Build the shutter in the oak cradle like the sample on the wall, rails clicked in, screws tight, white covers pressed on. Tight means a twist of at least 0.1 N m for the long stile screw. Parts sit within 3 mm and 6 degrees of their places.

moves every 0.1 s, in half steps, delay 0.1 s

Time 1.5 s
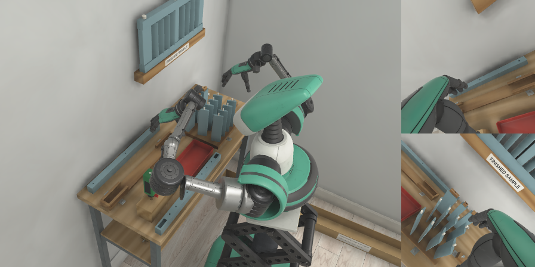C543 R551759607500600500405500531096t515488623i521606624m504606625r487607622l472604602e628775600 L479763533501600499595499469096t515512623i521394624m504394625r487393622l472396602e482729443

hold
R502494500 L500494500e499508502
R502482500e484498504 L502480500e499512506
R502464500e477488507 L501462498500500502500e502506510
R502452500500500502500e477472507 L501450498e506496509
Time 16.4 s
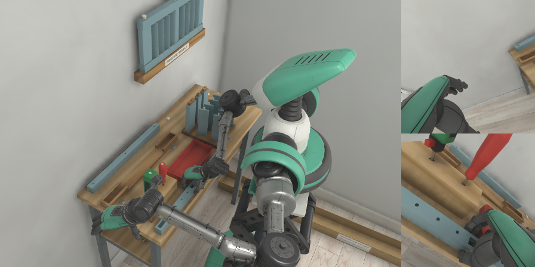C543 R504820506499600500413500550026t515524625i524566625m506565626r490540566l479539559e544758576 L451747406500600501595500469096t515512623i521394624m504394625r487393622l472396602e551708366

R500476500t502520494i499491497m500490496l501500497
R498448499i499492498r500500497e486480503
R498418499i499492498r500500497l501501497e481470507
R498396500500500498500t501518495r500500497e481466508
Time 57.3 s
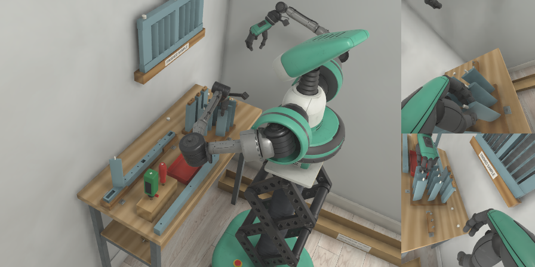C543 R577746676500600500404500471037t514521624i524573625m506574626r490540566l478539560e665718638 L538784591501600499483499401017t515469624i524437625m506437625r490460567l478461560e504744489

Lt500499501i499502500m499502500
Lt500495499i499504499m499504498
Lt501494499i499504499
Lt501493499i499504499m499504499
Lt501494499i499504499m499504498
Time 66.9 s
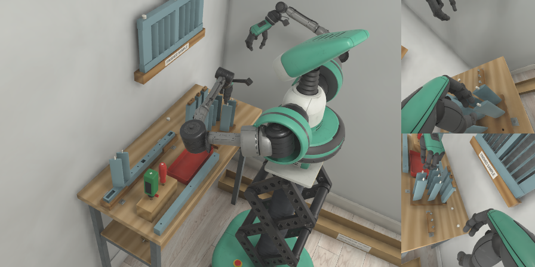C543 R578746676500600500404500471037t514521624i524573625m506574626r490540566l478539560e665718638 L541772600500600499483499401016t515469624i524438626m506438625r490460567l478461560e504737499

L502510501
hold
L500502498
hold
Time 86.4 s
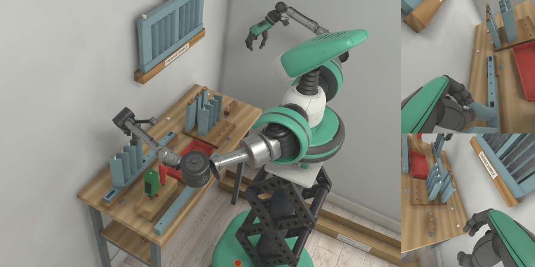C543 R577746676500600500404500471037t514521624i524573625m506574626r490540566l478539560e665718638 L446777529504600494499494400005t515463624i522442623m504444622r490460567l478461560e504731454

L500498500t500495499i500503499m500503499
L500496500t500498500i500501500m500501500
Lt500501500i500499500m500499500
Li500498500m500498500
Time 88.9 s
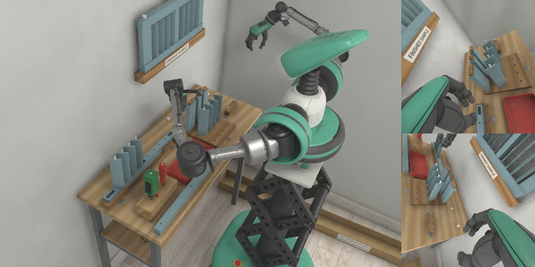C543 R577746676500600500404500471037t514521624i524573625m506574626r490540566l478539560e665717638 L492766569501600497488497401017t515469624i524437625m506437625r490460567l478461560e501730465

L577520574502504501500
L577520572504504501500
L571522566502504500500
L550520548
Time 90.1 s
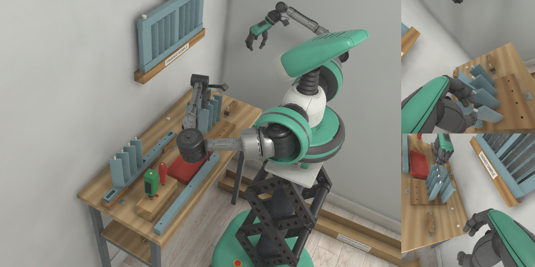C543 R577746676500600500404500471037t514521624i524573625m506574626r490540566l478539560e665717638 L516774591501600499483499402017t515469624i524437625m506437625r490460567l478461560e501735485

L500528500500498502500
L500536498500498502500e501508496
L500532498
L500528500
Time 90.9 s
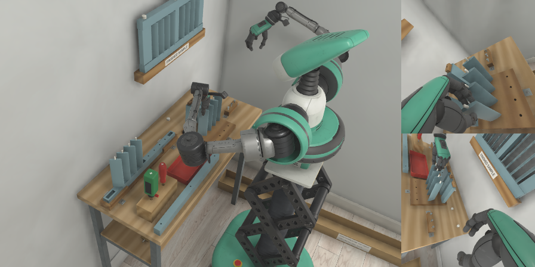C543 R577746676500600500404500471037t514521624i524573625m506574626r490540566l478539560e665718638 L516784591500600500484499401017t515469624i524437625m506437625r490460567l478461560e502738484

hold
Lt500495500i499504499m499504499
hold
Lt501494499i499504499m499504498
Lt501493499i499504499m499504499
Lt501493498m499504498
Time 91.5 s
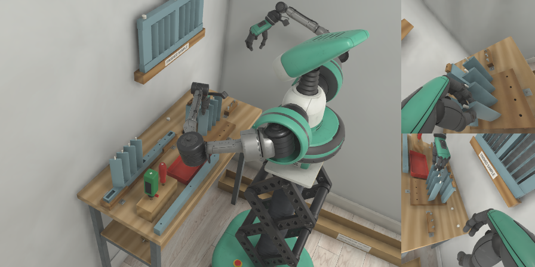C543 R577746676500600500404500471037t514521624i524573625m506574626r490540566l478539560e665718638 L516784591500600500484499401008t515464624i523441624m505441624r490460567l478461560e502738484

Lt501493498i499504499
Lt500492498
Lm500504498
hold
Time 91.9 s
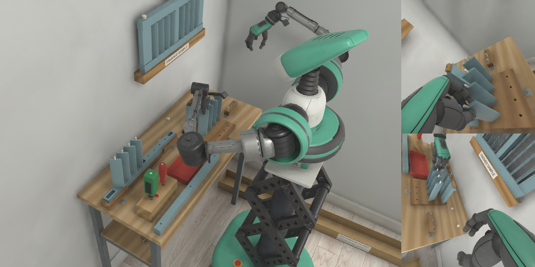C543 R577746676500600500404500471037t514521624i524573625m506574626r490540566l478539560e665718638 L516784591500600500484499401005t515462624i522442624m504443623r490460567l478461560e502738484

hold
L500478500
L498460499
L488456491500498500500
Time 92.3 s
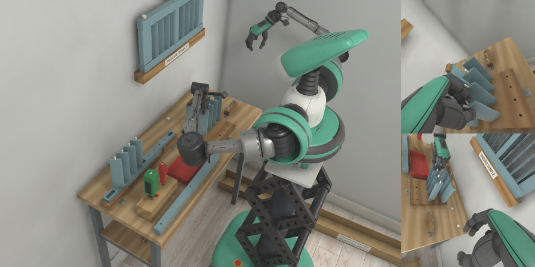C543 R577746676500600500404500471037t514521624i524573625m506574626r490540566l478539560e665718638 L516783591500600499484499401005t515462624i522442624m504443623r490460567l478461560e502738484

L472466478
L447470459500496498500
L425472444498496499500
L415476434498494499500
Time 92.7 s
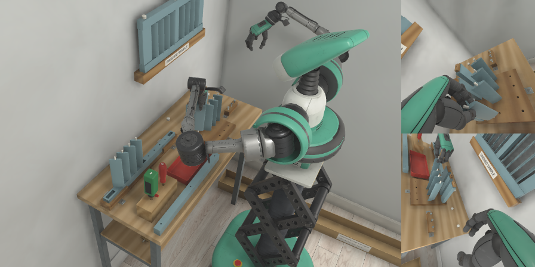C543 R578746676500600500404500471037t514521624i524573625m506574626r490540566l478539560e665718638 L510775587500600499486499401005t515462624i522442624m504443623r490460567l478461560e501735480

L412478432498494499500e501482444
L412482432498492499500e503482450
L413484434498490499500e504484456
L412488432497490497500
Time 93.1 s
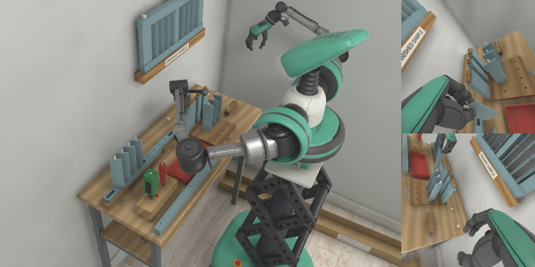C543 R577746676500600500404500471037t514521624i524573625m506574626r490540566l478539560e665718638 L492770573501600498490498400005t515462624i522442624m504443623r490460567l478461560e501732469

L410490431497492497500
L412496430498494499500
L414498432498494500500
L417500433498496500500
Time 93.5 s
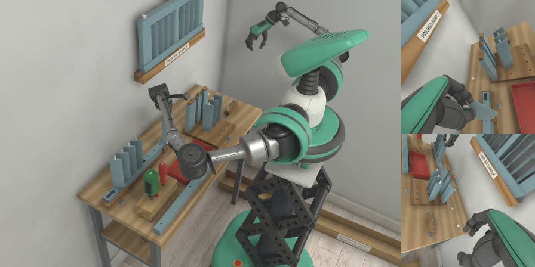C543 R577746676500600500404500471037t514521624i524573625m506574626r490540566l478539560e665718638 L473768559504600497496497400005t515462624i522442624m504443623r490460567l478461560e502730461

L422502438498496499500
L444506456
L468508477498498500500
L488510491e500494498
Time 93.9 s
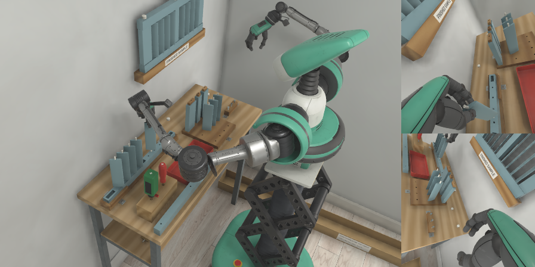C543 R577746676500600500404500471037t514521624i524573625m506574626r490540566l478539560e665718638 L458769547505600496499496400005t515462624i522442624m504443623r490460567l478461560e502730459

L497508497
L500504498
L500502500
hold
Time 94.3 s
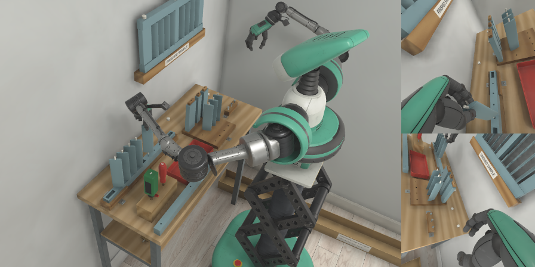C543 R577746676500600500404500471037t514521624i524573625m506574626r490540566l478539560e665718638 L456771546504600495499495400005t515462624i522442624m504443623r490460567l478461560e502730459

hold
hold
L502504500
L501506498
L501508498
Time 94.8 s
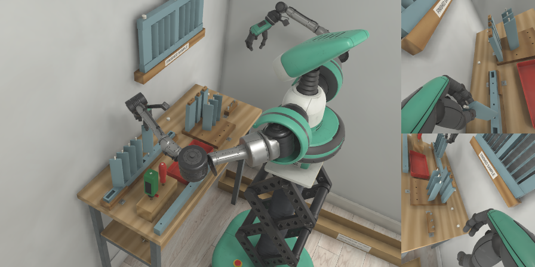C543 R577746676500600500404500471037t514521624i524573625m506574626r490540566l478539560e665718638 L456771546504600495499495400005t515462624i522442624m504443623r490460567l478461560e502730459

L500506500
L498506500
L498506500
L500512500500498500500
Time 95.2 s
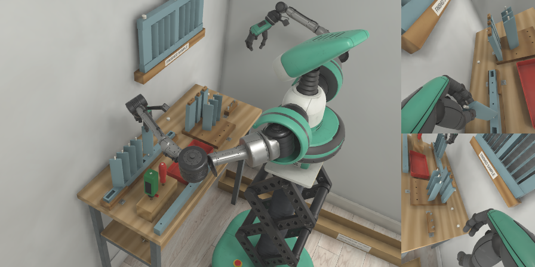C543 R577746676500600500404500471037t514521624i524573625m506574626r490540566l478539560e665718638 L456773546504600495499495400005t515462624i522442624m504443623r490460567l478461560e503730459

L500518502
L500518502500496500500
L499514502500496500500
hold
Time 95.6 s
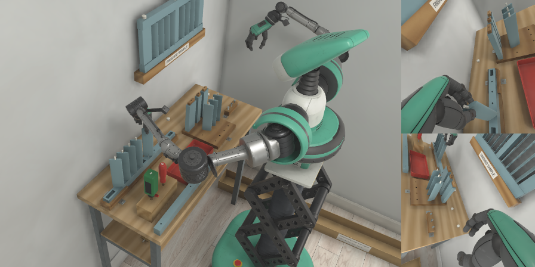C543 R577746676500600500404500471037t514521624i524573625m506574626r490540566l478539560e665718638 L456776546504600495501495400005t515462624i522442624m504443623r490460567l478461560e503731459

L500502500
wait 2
Lt500496499i500502499m500502499
L500498500t500501500i500501500m500501500
Li500499500m500499500
Lt500501500i500498500m500498500
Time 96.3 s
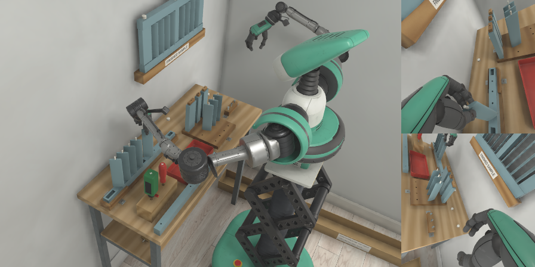C543 R577746676500600500404500471037t514521624i524573625m506574626r490540566l478539560e665718638 L456777546504600495502495400006t515464625i522442624m503443623r490460567l478461560e503732459

Lt500501500i500497500m500497500
Lt500502500
Lt500504500m500498501
L502496500t500504500i501499501m502498502
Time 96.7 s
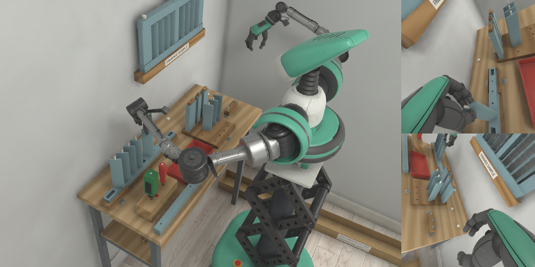C543 R577746676500600500404500471037t514521624i524573625m506574626r490540566l478539560e665718638 L456777546504600495502495400011t515465625i522439624m503440623r490460567l478461560e503732459

L502478500
L502456500m502499501
L505450503
L517458510
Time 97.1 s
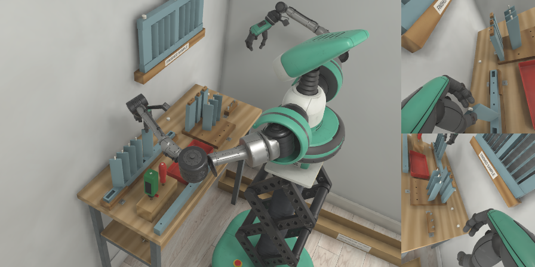C543 R577746676500600500404500471037t514521624i524573625m506574626r490540566l478539560e665718638 L456771546504600495502495400016t515469625i523438625m506438625r490460567l478461560e503730459

L542468529500502500500
L565476548500504500500
L583482563500506500500e495492514
L590486567500506500500i500499500m500499500
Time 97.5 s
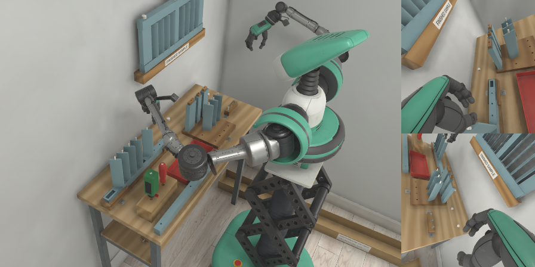C543 R577746676500600500404500471037t514521624i524573625m506574626r490540566l478539560e665718638 L466765553504600495500495400016t515469625i523438625m506438625r490460567l478461560e502729460

L590490569502506501500
L591496571502508501500
L587502574502510501500
L586508576504512501500
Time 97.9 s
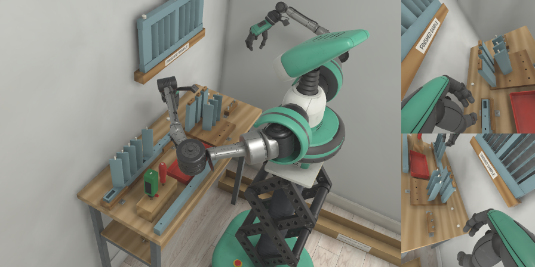C543 R577746676500600500404500471037t514521624i524573625m506574626r490540566l478539560e665718638 L485763568502600496495496400017t515469625i523437625m506437625r490460567l478461560e501728465

L586512578504510501500e494504555
L586516576502510501500
L584516577502508501500
L583522575502506500500
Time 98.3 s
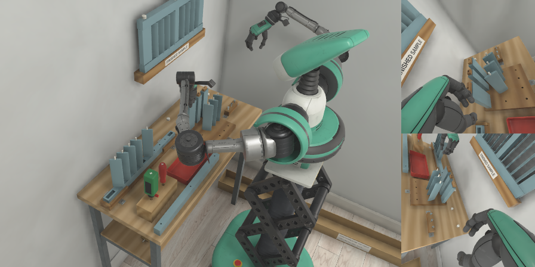C543 R577746676500600500404500471037t514521624i524573625m506574626r490540566l478539560e665717638 L503766584501600497487497401017t515469625i523437625m506437625r490460567l478461560e500730477

L581524573502506500500
L573526567502506501500
L553524549e509506545
L531520528502502500500
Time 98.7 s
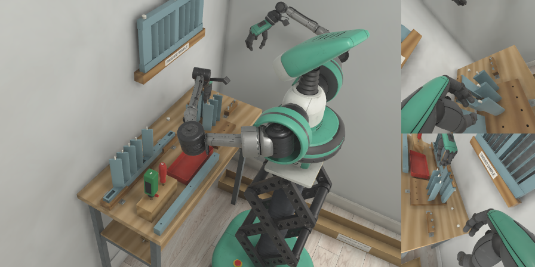C543 R577746676500600500404500471037t514521624i524573625m506574626r490540566l478539560e665717638 L519771599500600498483498401017t515469625i523437625m506437625r490460567l478461560e501732492

L512512509502502500500
L502510501
hold
hold
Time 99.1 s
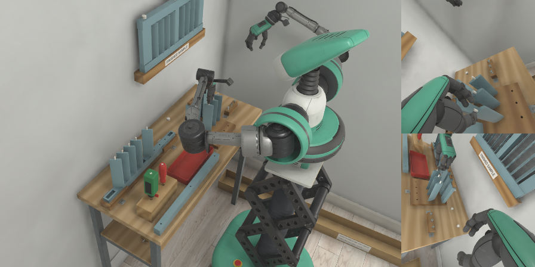C543 R577746676500600500404500471037t514521624i524573625m506574626r490540566l478539560e665717638 L521774601501600499482499402017t515469625i523437625m506437625r490460567l478461560e502733495

hold
hold
L500514500500498500500
L500528500500496502500
L502534500
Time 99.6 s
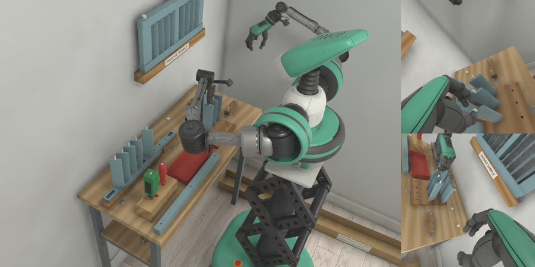C543 R578746676500600500404500471037t514521624i524573625m506574626r490540566l478539560e665717638 L521776601500600499483499401017t515469625i523437625m506437625r490460567l478461560e502734495

L502532500
L500530500
L500524498
L500514498
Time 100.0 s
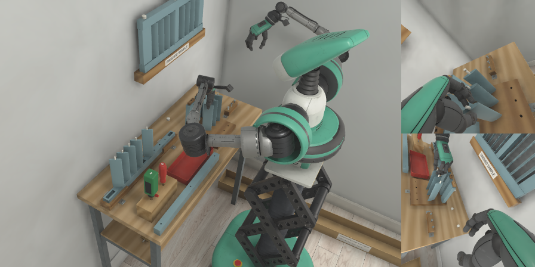C543 R577746676500600500404500471037t514521624i524573625m506574626r490540566l478539560e665717638 L521783601500600499484499401017t515469625i523437625m506437625r490460567l478461560e503737495

hold
L500500500
hold
Lt500498500i499502500m499502500
Lt501494499i499504499m499504499
Lt501494499i499504499
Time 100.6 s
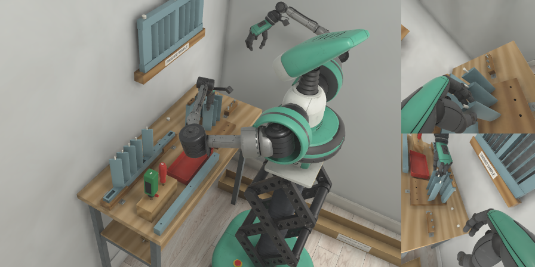C543 R577746676500600500404500471037t514521624i524573625m506574626r490540566l478539560e665717638 L521784601500600499484499401015t515468625i523438625m505438625r490460567l478461560e503738494

Lt501494499i499504499m499504499
Lt501494499i499504499m499504499
Lt500494498m499504498
Lt500493498i499504499
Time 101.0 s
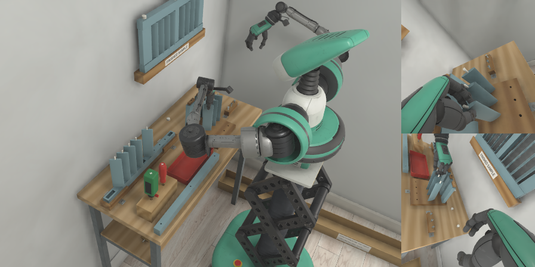C543 R577746676500600500404500471037t514521624i524573625m506574626r490540566l478539560e665717638 L521784601500600499484499401006t516462624i522442624m504442624r490460567l478461560e503738494

Lm500504498
Lt500493498
hold
hold
